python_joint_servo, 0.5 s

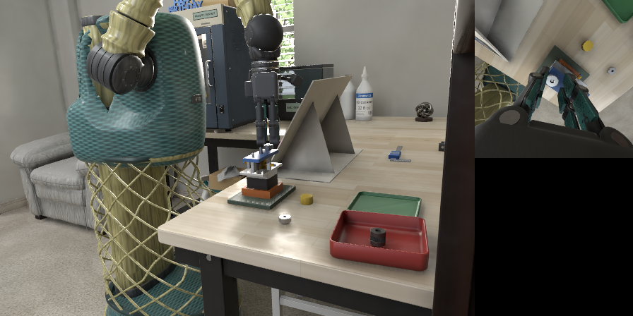R joints 154 -14 -10 129 -146 31 127, 563 -241 905, 0 0 -100, 32 -95 0, 28. Torso joints 545. Camera 901 -1020 1054, -47 85 -23, 88 47 -6
arm.servo_j([2.689, -0.240, -0.183, 2.260, -2.544, 0.537, 2.222])
arm.gripper.move(0.028)
torso.move(0.545)

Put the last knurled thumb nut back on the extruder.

arm.servo_j([2.591, -0.156, -0.370, 2.081, -2.607, 0.653, 1.565])
torso.move(0.544)
